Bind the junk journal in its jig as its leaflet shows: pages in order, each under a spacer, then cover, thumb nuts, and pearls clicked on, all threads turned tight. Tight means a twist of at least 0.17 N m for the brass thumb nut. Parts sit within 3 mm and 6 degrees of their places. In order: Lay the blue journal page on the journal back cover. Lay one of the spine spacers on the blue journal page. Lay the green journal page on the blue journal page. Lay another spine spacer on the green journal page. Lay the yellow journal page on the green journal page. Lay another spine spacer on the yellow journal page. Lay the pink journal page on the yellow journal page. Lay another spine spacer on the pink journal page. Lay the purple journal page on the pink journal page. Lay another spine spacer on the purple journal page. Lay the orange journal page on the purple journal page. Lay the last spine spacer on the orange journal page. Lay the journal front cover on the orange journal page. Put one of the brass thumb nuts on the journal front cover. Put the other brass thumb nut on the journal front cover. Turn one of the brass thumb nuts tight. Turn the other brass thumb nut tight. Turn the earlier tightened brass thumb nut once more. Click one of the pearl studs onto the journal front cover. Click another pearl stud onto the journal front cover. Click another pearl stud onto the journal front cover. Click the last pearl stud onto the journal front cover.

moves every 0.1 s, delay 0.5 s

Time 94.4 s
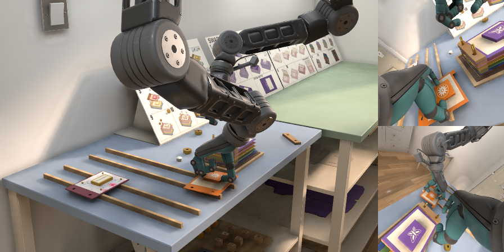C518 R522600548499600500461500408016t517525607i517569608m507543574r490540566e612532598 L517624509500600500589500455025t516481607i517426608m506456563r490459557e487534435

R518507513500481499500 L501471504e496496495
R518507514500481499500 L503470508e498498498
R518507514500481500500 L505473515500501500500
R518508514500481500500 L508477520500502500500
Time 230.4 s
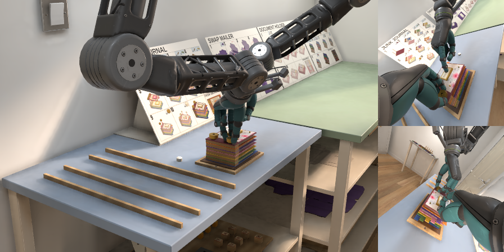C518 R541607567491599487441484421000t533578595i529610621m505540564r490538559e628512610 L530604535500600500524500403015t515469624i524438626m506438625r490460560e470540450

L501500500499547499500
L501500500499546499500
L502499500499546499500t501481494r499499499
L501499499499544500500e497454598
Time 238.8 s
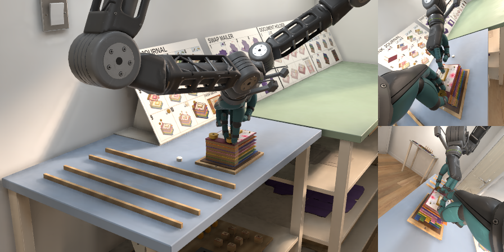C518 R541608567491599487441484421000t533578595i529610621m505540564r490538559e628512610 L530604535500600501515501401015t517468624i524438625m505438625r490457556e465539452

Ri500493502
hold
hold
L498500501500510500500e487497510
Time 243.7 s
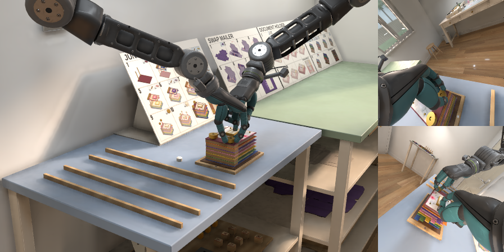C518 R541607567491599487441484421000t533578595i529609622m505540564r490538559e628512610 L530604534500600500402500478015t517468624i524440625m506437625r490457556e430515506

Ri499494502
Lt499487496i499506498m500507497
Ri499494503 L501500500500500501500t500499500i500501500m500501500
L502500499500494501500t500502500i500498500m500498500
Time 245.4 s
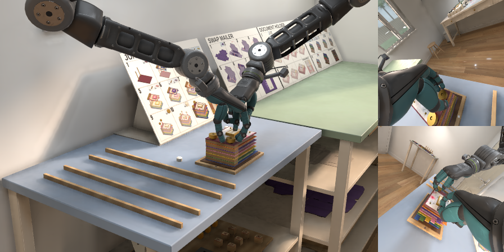C518 R541608567491599487441484421000t533578595i529610621m505540564r490538559e628512610 L530604535500600500403500476029t515475624i524431625m507431625r490460565e430517503

L500500500500515500500t500497499i499500500m500501499
L500500500500515500500t500491497i499502499m500503498r500500498e506482534
L500500500500514500500t501489497i499503499m500505499r500500497e506487525
L500500499500509500500
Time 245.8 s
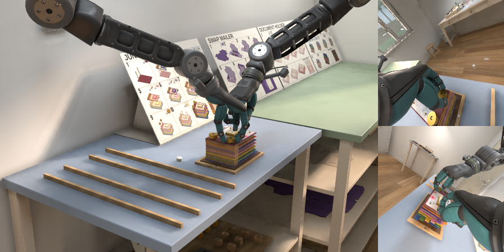C518 R541608567491599487441484421000t533578595i529610621m505540564r490538559e628512610 L530604535500600500402500480020t515470625i524435625m506436625r490460566e430516505

Ri500494503 Lt499492498i500504499r500500497
Lr500500497
Lt498490497m500505498
Lt499489497i499504499m500506498r500500497
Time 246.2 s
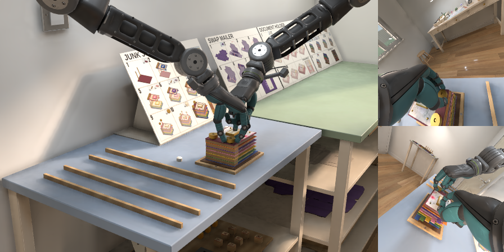C518 R541608567491599487441484421000t533578595i529610621m505540564r490538559e628512610 L530604535500600501400500500018t516469624i523435625m506436625r490460565e431509518

Lt499487496i499505498
Li499505499r500499497
Ri499494502 L500500498
Lm500506497r500499498
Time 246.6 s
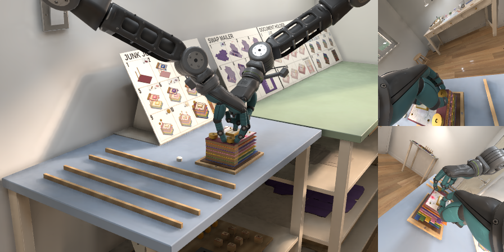C518 R541607567491599487441484421000t533578595i529610622m505540564r490538559e628512610 L530604535500600501400500506018t516469624i524436625m506436625r490460561e432508521

hold
Ri499495501
Lt498488497r500499499
Ri499494501 L500500499499505500500t499481494i499507498m499510497r500498500e503498505
L500500499499513500500t500475490i499511496m499513495e506496512
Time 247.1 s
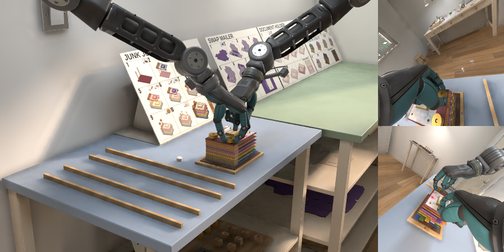C518 R541607567491599487441484421000t533578595i529610622m505540564r490538559e628512610 L530604535500600501400500506017t516468624i523436625m506436625r490459558e432508521

Ri500494502 L500500499500519500500e509497514
Ri499493503 L501500498500521500500t500474489i499512496m500514494r499500499e509501511
L501500498499517500500e507503505
Ri499493503 L501500498499510500500t497475490
hold
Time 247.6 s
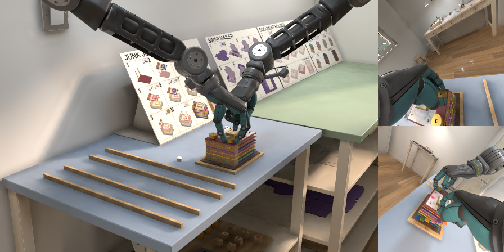C518 R541608567491599487441484421000t533578595i529610621m505540564r490538559e628512610 L530604535500600500400500508017t515468624i523437625m506436625r490458556e433507522

hold
L501500498500510500500t495474489e503507498
L501499498500518500500e506513496
L501499498500515500500
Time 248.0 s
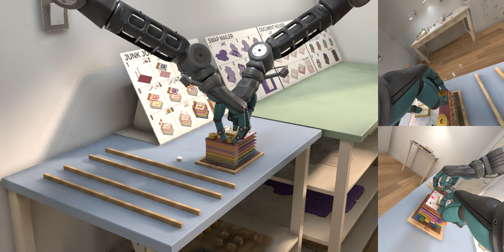C518 R541608567491599487441484420000t533578595i529610621m505540564r490538559e628512610 L530604535500600500406500533014t519467624i524438625m505438625r489457556e436507526

hold
Lt493474489i498508497
Ri500494502
Lt496481493i498506498m500510496
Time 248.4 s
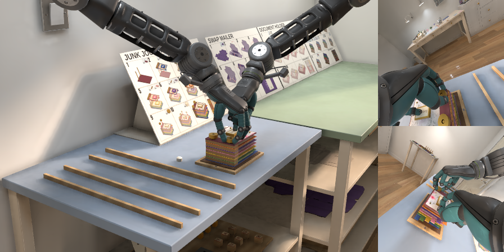C518 R541607567491599487442484420000t533578595i529610621m505540564r490538559e628512610 L530604535500600500408500540014t519467624i524438625m505438625r489457555e437508526

L501500500500500500500t498493498i500502499m500503499
L501499501500499500500t500501500i501499500m500499500
L501494501t500503500i501497500m500497500
L500489500500498500500t499504500i500495500m500495500
L497486502500495500500t497507500i500492501m501493500r500502504
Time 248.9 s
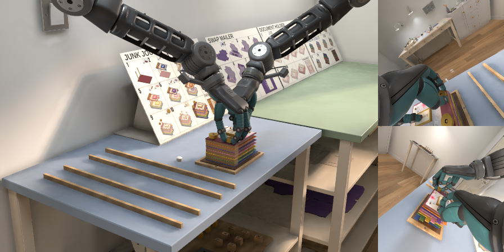C518 R541607567491599487442484421000t533578595i529610621m505540564r490538559e628512610 L530604534500600500414500551013t519467624i524439624m505438625r489457555e438511525

L493489504500490500500t496506500i499495501m501495500r500501505
L491492506500485500500r500500506
L491494506500482500500t498501500i499499500m501500500r501501506
L490496507500481500500
L489497507500481500500r501501504
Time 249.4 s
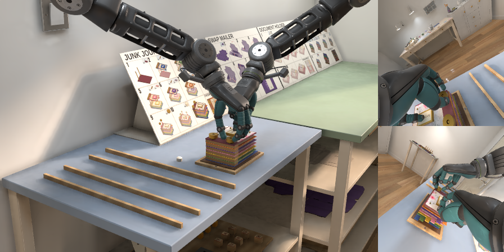C518 R541607567491599487441484421000t533578595i529610621m505540564r490538559e628512610 L531602534500600500413500550020t520471624i525436624m505435625r489457555e437510525

L489498507500480500500
L489499507500480500500r500500501
Ri499494502 L489503507500480500500
L490506506500482500500
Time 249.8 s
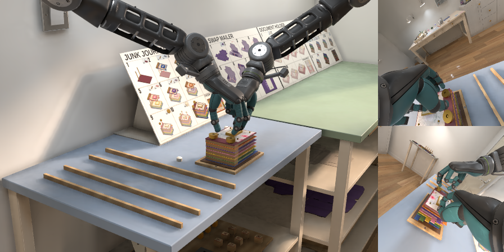C518 R541607567491599487441484421000t533578595i529610621m505540564r490538559e628512610 L527598537500600500405500532031t516476624i524431625m506430625r489458562e431507520

L493512504500486500500
L495516504501490500500
L497515502501494500500
Ri499494503 L498510501
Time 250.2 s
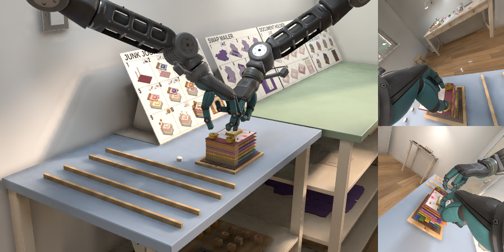C518 R541607567491599487441484421000t533578595i529610621m505540564r490538559e628512610 L523597540500600500400500505031t516476624i524430625m506430625r490459566e426508511

hold
hold
Ri500495502
hold
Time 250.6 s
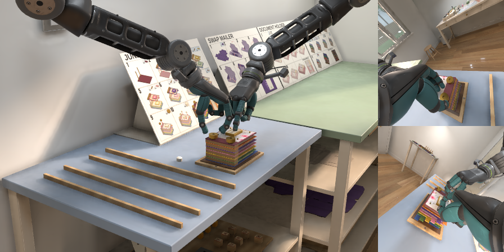C518 R541607567491599487441484421000t533578595i529610621m505540564r490538559e628512610 L520601542500600500401500484031t516476624i524430625m506430625r490459566e425511503

Lt499495500i500504500m500504500
L500501500500501500500
L500501500500503500500i500504500m500504500
Ri499495501 L501500500500506500500t500496500i500504500m500504500
L500500500499508500500t500496500i500504500m500504500
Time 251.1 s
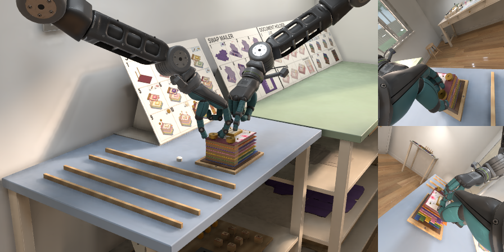C518 R541607567491599487442484421000t533578595i529610622m505540564r490538559e628512610 L519604543500600500402500482031t516476624i524430625m506430625r490459566e426513502

L500500500499512500500t500501500i500504500m500504500
Ri500494502 L500500500500515500500t500499500i500501500m500501500e503487526
L499500499500516500500t501493498i500502499m500502499r500500499
Ri500493502 L499500499500514500500t501487496i499504498m500503498r500500497
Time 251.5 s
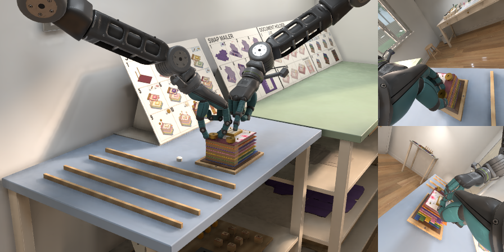C518 R541607567491599487441484421000t533578595i529610622m505540564r490538559e628512610 L519604543500600501401500484022t515471624i524434625m506435625r490459566e426512503

L500500499500509500500t501486496i499507498m500506498
Lm500507497r500500497
Li499508498r500500497
Li499507498
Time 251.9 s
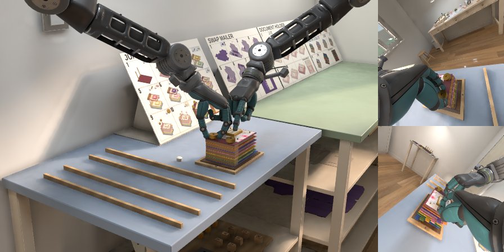C518 R541608567491599487441484421000t533578595i529610621m505540564r490538559e628512610 L519604543500600500400500502020t515471625i524436626m506437625r490459566e427509511

Ri499493503 L500500498499501500500t500485495i499508497m500507497r500500497
L500500498499509500500t501476491i498512496m500511495
L500500498500517500500t501474490i498513496m499512495r500499497
L500500498500521500500
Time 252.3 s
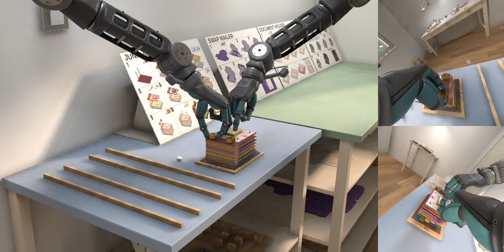C518 R541608567491599487441484421000t533578595i529610621m505540564r490538559e628512610 L519604543500600501401500513016t516469624i524437625m506438625r490459562e428507516

L500499498500519500500m500512495r500499498
L500499498499512500500r499499498
hold
Ri499492502 L500500498500502501500
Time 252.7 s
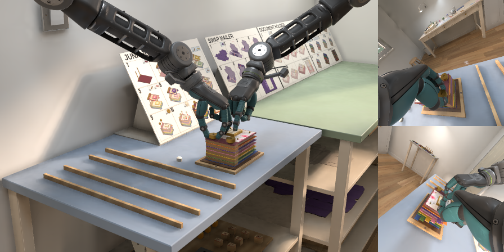C518 R541607567491599487441484421000t533578595i529610621m505540564r490538559e628512610 L519604543500600500402500520015t516468624i524437625m506438624r490459559e429507517

L500500498500501501500
Lt498475490r500499500
L500500498499502500500
Ri499492503 L500500498500510500500
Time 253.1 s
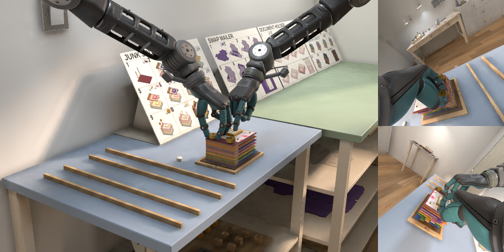C518 R541607567491599487441484421000t533578595i529610621m505540564r490538559e628512610 L519604543501600500409500540015t517468624i524438625m506439625r490458556e432507521

L500500498500517500500e509498513
L500500498500514500500
hold
hold
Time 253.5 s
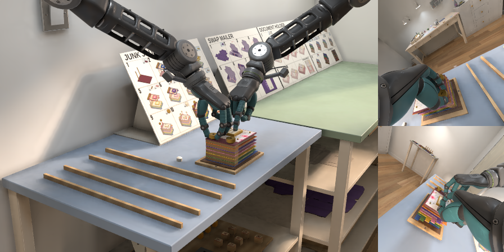C518 R541608567491599487441484421000t533578595i529610621m505540564r490538559e628512610 L520604543500600500409500541015t517468624i524438625m506439625r489457556e432507522

Lt496475490i497513495m500511495
Ri498492503 L499500498499502500500
L499500498499510500500
L500500498500519500500e510510503
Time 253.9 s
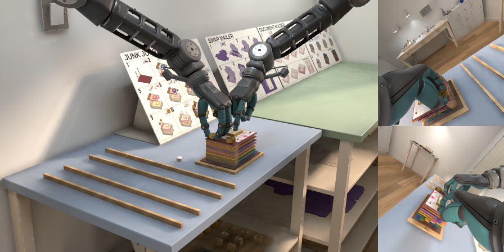C518 R541607567491599487442484420000t533578595i529610621m505540564r490538559e628512610 L520604543500600501417500556015t517468624i524438625m506439625r489457556e435506525

L500500498500522501500e512517498
L500500498500521501500e511518496
L500500499500513500500t494474489i499512496
Ri499493502 L500500499500506500500
Lt492474489
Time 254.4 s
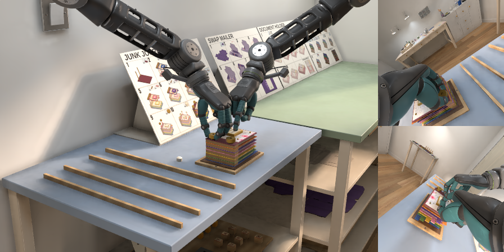C518 R541607567491599487442484420000t533578595i529610621m505540564r490538559e628512610 L520604543501600500420500560015t517468624i524438625m506439625r489457556e436507526

hold
Lt496481493i498508497m500508496
L500500500500500500500t497493498i499503499m500503499
L500499500500497500500t500501500i500499500m500499500
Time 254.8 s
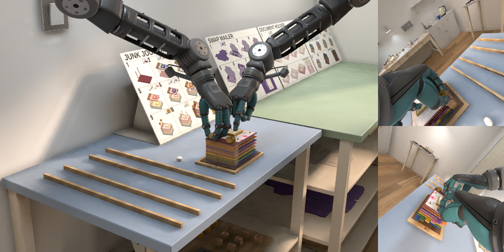C518 R541607567491599486442484420000t533578595i529609622m505540564r490538559e628512610 L520604543500600500438500578015t519468624i523438625m506439624r489457556e440512525

L500499500500486500500t500503500i500497500m500497500
Ri499494502 L500500500500474500500t500505500i500495500m500495500
L499500499500461500500t497506500i500493500m500494500r500502504
L499500500500452500500t496504500i500496500r501503506
L499500499500449500500r501503507
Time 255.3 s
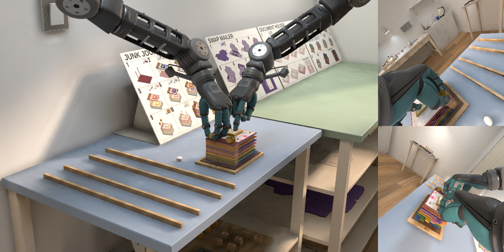C518 R541607567491599487442484420000t533578595i529609621m505540564r490538559e628512610 L520604542500600500438500579016t520469624i524438625m506438625r489457556e440512526

L500500499501450500500m501499500r500501506
L501500499501457499500t499500500r500500504
L501500500501467499500
L500500501501481500500r500500501
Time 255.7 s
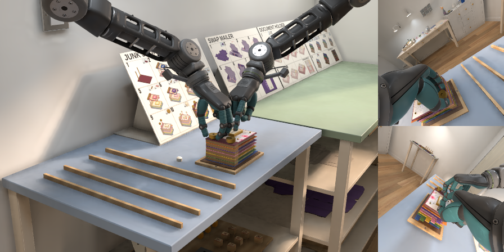C518 R541607567491599487442484420000t533578595i529610621m505540564r490538559e628512610 L519604542500600500412500547028t518475624i524432625m506432625r489458558e434513517

Lr500500501
hold
L500500500
Lt500496500i500503500m500504500
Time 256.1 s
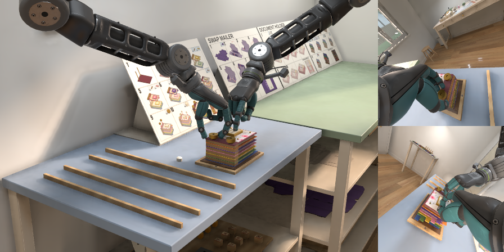C518 R541607567491599487442484420000t533578595i529610621m505540564r490538559e628512610 L519604542500600500401500483030t516476624i524431625m507431625r490460565e427516498

Ri499494503 L500500500500501500500
L500500500500503500500t500496500i500503500m500504500
L500500500500506500500t499496500i500503500m500504500
L500500500500508500500t499496500i500503500m500504500
Ri499493502 L500500500500511500500i500503500m500499500
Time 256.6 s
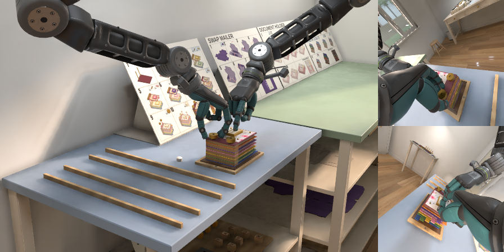C518 R541607567491599487442484420000t533578595i529610621m505540564r490538559e628512610 L519604543500600500404500473030t515475624i524431625m507431625r490460566e428519491

L500500500499515500500t500501500i500503501
L500500500499516500500i500504501
Ri499495501 L500500500500515500500t500496499i499500500m500503500e501491523
L500500499500510500500t500489497i499502498m499505498r500500498
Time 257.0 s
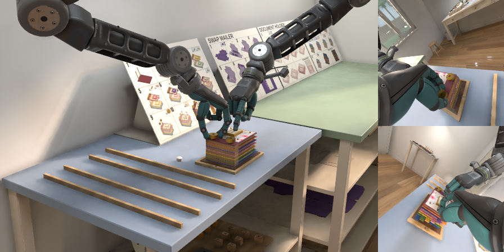C518 R541607567491599487442484420000t533578595i529610622m505540564r490538559e628512610 L519604543500600501403500477021t515471624i524435625m507435625r490460566e427518493

Lm499505499r500500497
L500500500t500492498m500503499
Lt499492498i500503499m500504499r500500497
L500500500500501500500t500489497i499505499m500505498r500500497
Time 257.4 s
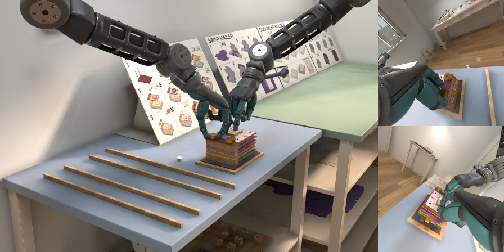C518 R541607567491599486442484420000t533578595i529610622m505540564r490538559e628512610 L519604543500600500400500495021t516472625i524437626m507434625r490460566e427515501

Ri499494503 L500500500500508500500t500483495i499508498m500508497
L501500500500516500500t500481494i499509498m500509497r500500497
L501500501500520500500t500480493i499509497m500509496
L501499500500520500500t499477491i498511496m499510496r500499497
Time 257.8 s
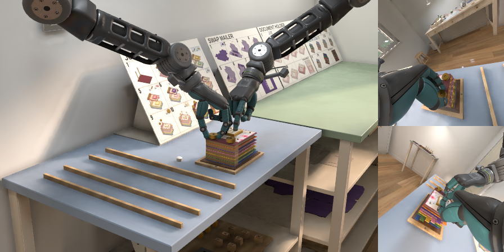C518 R541608567491599487442484420000t533578595i529610621m505540564r490538559e628512610 L519604542500600500400500504018t516469624i524437625m506436625r490460563e428513505

Ri498495502 L500500500500513500500t499474490i498512496m499510496
Lt498473489i498513495m500511495r500499498
Lr500499499
Ri499495501 L501499499r500499499
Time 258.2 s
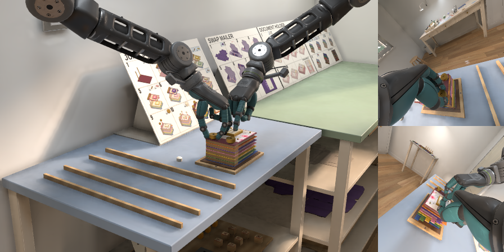C518 R541607567491599487442484420000t533578595i529610622m505540564r490538559e628512610 L519604543500600500402500518017t517469624i524437625m506437625r490460560e428513508

hold
L500500499499502500500
Ri499494502 L501500499499509500500
L501499499500517500500
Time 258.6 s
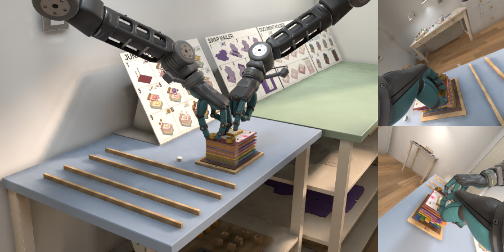C518 R541607567491599487442484420000t533578595i529610622m505540564r490538559e628512610 L519604543500600501406500533015t518468624i524438625m506438624r490458557e430512513

L501499499500515500500t497474490m500510496r500499499
hold
hold
Ri498493503 Lt495475489
L500499498500502500500
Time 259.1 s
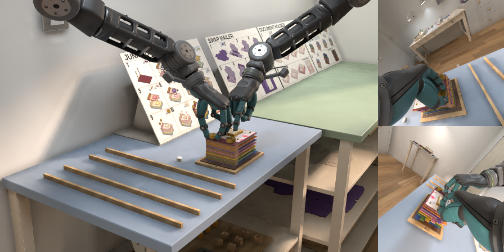C518 R541608567491599487442484420000t533578595i529610621m505540564r490538559e628512610 L519604543500600500407500537015t518468624i524438625m506438624r490458556e431512514

L500500498500510500500
L500500498500517500500
L500499498499515500500t494475490
hold
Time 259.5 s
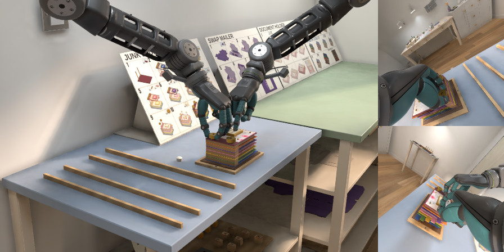C518 R541608567491599487442484420000t533578595i529611621m505540564r490538559e628512610 L520604543500600500413500549014t518467624i524437625m506439624r490457555e433512517

hold
R501504500i499492503 L499500497500498500500t496480493i498512496m500506497
L499500497500495500500t497492498i499504499m500502499e496497497
R501503500 L499499497500496500500t500501500i500499500m500499500
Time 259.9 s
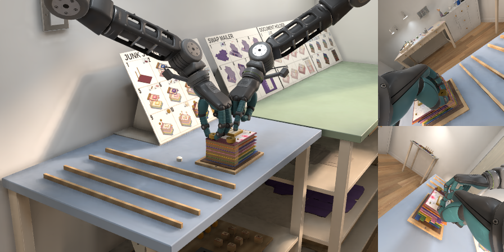C518 R541607567491599487442484420000t533578595i529611621m505540564r490538559e628512610 L520604543500600501420499560014t519467624i524437625m506439624r490457555e435512520

R502501500i499493502 L499497497t500503500i500497500m500497500
R502495500 L500493497t500504500i500495500m500495500
R501489500 L499489498t498508500i500493500m501492500r500502504
R500481501501500500500i500496501 L500485501t497507500i500496501m501493501r500501505
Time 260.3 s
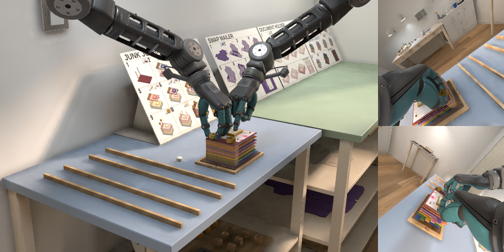C518 R541607567491599487442484420000t533578595i529610621m505540564r490538559e628512610 L520604543500600500420500561015t519467624i524437625m505440624r490457555e436512521

R500477501i501503499 L499485501t497505500i500498500r500501505
R500484500i501506498 L500490500t498501500r500501506
R500494500 Lr500501505
Lr500501504
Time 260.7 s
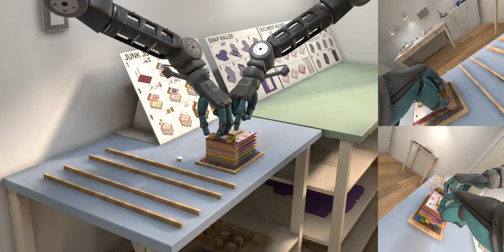C518 R541606567491599487441485420000t533578595i528605623m505540564r490538559e629511610 L520602542500600500419500559023t519472624i524432625m505435624r490457555e434511520

hold
Lt499500500
Lr500500501
L500500501
